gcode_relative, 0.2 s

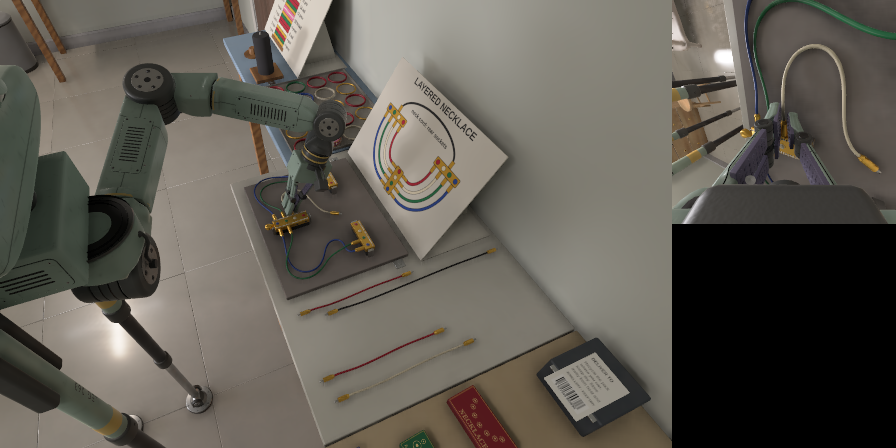R 571 193 846, -44 0 -90, 90 3 -44, 7. Base. Camera 441 -496 1593, 21 61 -77, 94 -35 -2

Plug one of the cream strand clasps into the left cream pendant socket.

G91 G1 X0.0 Y2.4 Z0.0 A0.1 B-0.2 C-0.1 S22.4
M100 (base) 0.0 -0.2 -0.1
